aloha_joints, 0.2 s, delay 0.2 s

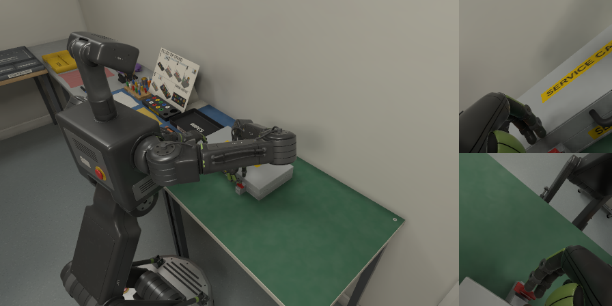R joints 91 42 -111 105 -79 76 69, 400 -195 88, 35 -8 -93, -92 16 -35, 13, tips 15 33 124, 24 61 125, 6 61 125, -10 40 66, -21 39 60. L joints 44 38 -83 124 -10 -78 79, 441 68 83, 38 -5 -92, -91 16 -38, 17, tips 15 -30 124, 24 -62 125, 6 -63 125, -10 -40 66, -21 -39 59. Torso joints 456. Base. Camera -328 -752 937, 60 51 -62, 63 -78 -2
[0.767, 0.661, -1.441, 2.172, -0.175, -1.354, 1.382, 0.18, 0.015, -0.030, 0.124, 0.024, -0.062, 0.125, 0.006, -0.063, 0.125, -0.010, -0.040, 0.066, -0.021, -0.039, 0.059, 1.584, 0.734, -1.941, 1.825, -1.382, 1.325, 1.200, 0.14, 0.015, 0.033, 0.124, 0.024, 0.061, 0.125, 0.006, 0.061, 0.125, -0.010, 0.040, 0.066, -0.021, 0.039, 0.060, 0.456, 0.000, 0.000, 0.000]

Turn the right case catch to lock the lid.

[0.759, 0.660, -1.440, 2.166, -0.164, -1.349, 1.384, 0.18, 0.015, -0.031, 0.124, 0.023, -0.064, 0.125, 0.006, -0.063, 0.126, -0.010, -0.040, 0.066, -0.021, -0.039, 0.059, 1.568, 0.737, -1.946, 1.831, -1.388, 1.311, 1.201, 0.13, 0.015, 0.033, 0.125, 0.024, 0.061, 0.125, 0.006, 0.062, 0.125, -0.010, 0.041, 0.065, -0.021, 0.039, 0.060, 0.456, 0.000, 0.000, 0.000]
